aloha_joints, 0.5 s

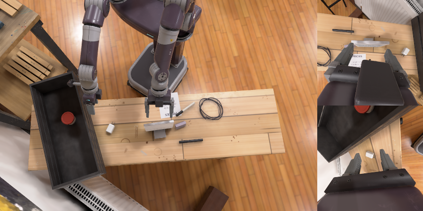R joints -25 29 57 26 -3 44 -93, 604 58 1049, 39 14 -91, -78 -47 -41, 56. L joints 15 -8 48 99 -53 13 68, 466 341 1096, 47 31 -82, 55 -83 0, 94. Torso joints 783. Camera 665 485 2194, -20 -15 -97, -56 83 -1
[0.264, -0.142, 0.843, 1.724, -0.926, 0.229, 1.181, 1.00, -0.441, 0.508, 0.993, 0.450, -0.060, 0.762, -1.623, 0.60, 0.783]

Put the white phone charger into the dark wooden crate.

[0.264, -0.141, 0.842, 1.724, -0.925, 0.229, 1.180, 1.00, -0.569, 0.613, 0.964, 0.432, -0.305, 0.691, -1.883, 0.60, 0.783]
